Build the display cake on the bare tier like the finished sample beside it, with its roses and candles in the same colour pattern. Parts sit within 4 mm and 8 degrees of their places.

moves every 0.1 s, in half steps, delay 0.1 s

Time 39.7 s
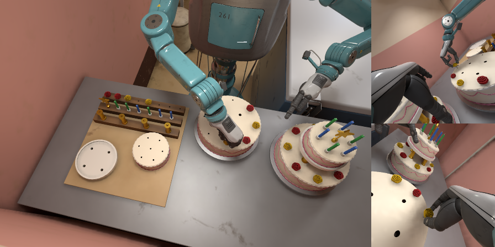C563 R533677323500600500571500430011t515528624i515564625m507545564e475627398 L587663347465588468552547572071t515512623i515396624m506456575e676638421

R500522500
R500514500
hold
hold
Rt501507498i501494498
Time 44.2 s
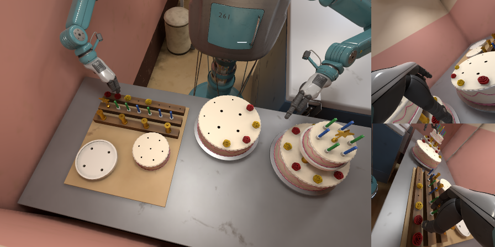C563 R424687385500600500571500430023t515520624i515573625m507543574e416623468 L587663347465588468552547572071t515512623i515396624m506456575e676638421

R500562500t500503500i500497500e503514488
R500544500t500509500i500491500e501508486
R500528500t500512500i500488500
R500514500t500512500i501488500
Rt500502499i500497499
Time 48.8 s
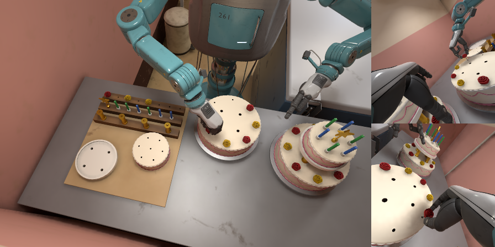C563 R518675334500600500571500430011t515528624i515565625m507545562e455627406 L587663347465588468552547572071t515512623i515396624m506456575e676638421

R500526500
R500526500
R500522500
R500514500
hold
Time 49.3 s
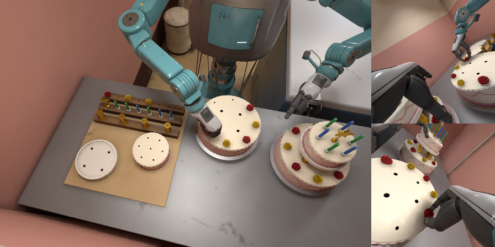C563 R518681334500600500571500430011t515528624i515565625m507545562e455630406 L586663347465588468552547572071t515512623i515396624m506456575e676638421

hold
Rt500506499i501494499
Rt500499500i500499500
Ri500501500
R500500500t500499500i500502500
R498490500t500498500i500502500
R496476502t500497500i500503500
R483464513t500494500i500506500m500499504
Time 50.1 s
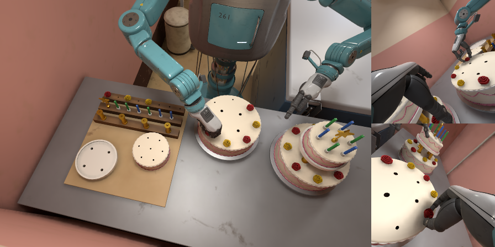C563 R517679334500600500571500430015t515526624i515567626m507545562e455629406 L586663347465588468552547572071t515512623i515396624m506456575e676638421

R468462524m500498507
R443476540m499499509
R426494553500498500500e426494555
R415506562m499501505e423496565
R413508562m500500502e427500573
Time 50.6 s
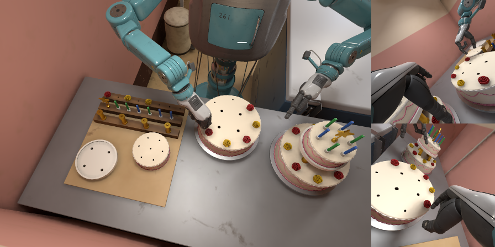C563 R504674344500600500572500430023t515521624i515573626m506543572e439627417 L586663347465588468552547572071t515512623i515396624m506456575e676638421

R413508564m500500502e432500577
R415508562e440496578
R413508562
R413506562
R413508564
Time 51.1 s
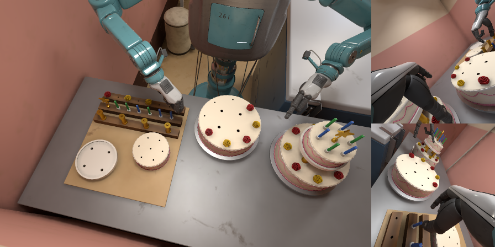C563 R481676361500600500572500430023t515520624i515573626m506543574e423626439 L587663347465588468552547572071t515512623i515396624m506456575e676638421

R415506562
R422506557
R430506549
R449504536
R470504522
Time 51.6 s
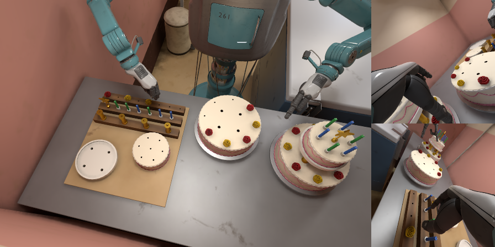C563 R460677376500600500572500430023t515520624i515573626m506543574e417623458 L586663347465588468552547572071t515512623i515396624m506456575e676638421

R487502509
hold
R498500500
hold
R500502500
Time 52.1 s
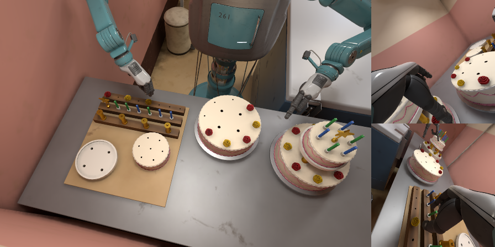C563 R458678378500600500572500430023t515520624i515573626m506543574e416623460 L587663347465588468552547572071t515512623i515396624m506456575e676638421

R500510500
R500526500
R498548500
R498568502
R498572502500502500500
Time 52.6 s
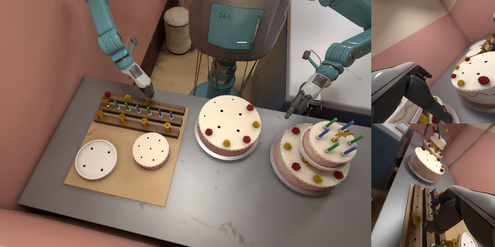C563 R458685378500600500572500430023t515520624i515573626m506543574e417626459 L587663347465588468552547572071t515512623i515396624m506456575e676638421

R498562500t500502500i500497500e502512494
R500544500t500508500i500491500
R500528500t500511500i500487500
Rt500511500i500488500
R500504500t500504500i500498499
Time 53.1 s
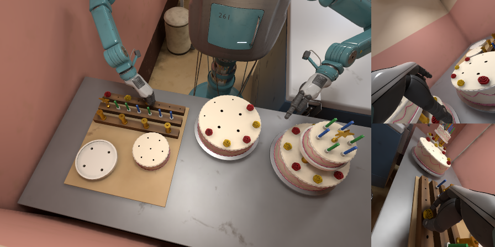C563 R457698378500600500571500430012t515527624i515565626m506543574e418629458 L587663347465588468552547572071t515512623i515396624m506456575e676638421

Rt501503499i501494498m500500499
Rt501508497i502489496m500500497
Rt501512496i502486495
R500498500i502487496m500500497
R500488500t501513497i502486496m500500497
